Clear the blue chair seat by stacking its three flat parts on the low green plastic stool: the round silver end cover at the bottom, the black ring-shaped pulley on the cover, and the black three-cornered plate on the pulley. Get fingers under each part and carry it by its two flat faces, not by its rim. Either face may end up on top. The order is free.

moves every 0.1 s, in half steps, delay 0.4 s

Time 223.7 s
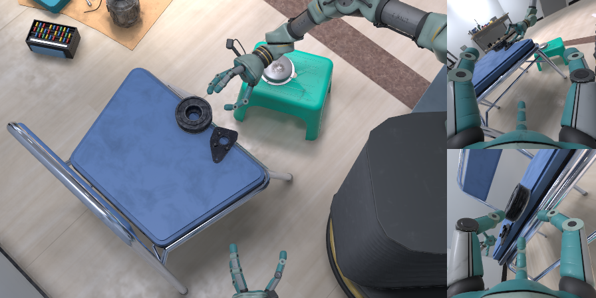C567 R491849434427507432505600505062t500461647i534519647m467519646e578789471 L510849321497507600600499503142t500582647i571459647m429459647e576815263

R483494481
R475494477500500498500
R473494475
R473492473
R475492473
R477492475
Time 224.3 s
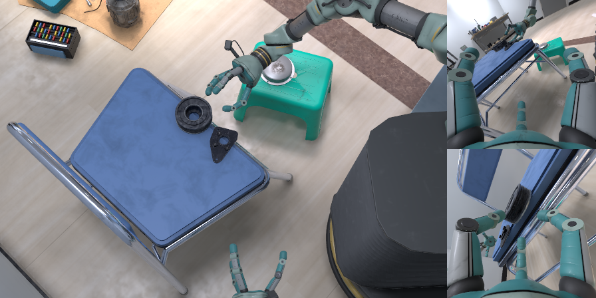C567 R489848432427507432505600504062t500461647i534519647m467519646e576790469 L510849321497507600600499503142t500582647i571459647m429459647e576815263

R479494475
R481494477
R483496481
hold
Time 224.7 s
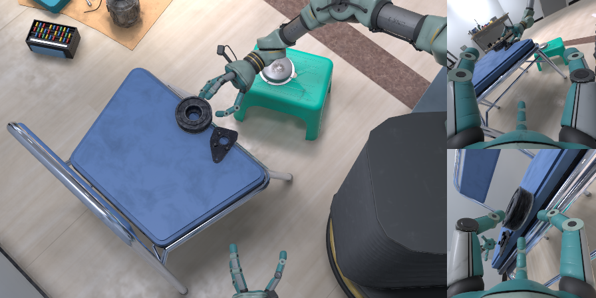C567 R485848428427507432506600504062t500461647i534519647m467519646e574790467 L510849321497507600600499503142t500582647i571459647m429459647e576815263

hold
hold
hold
hold
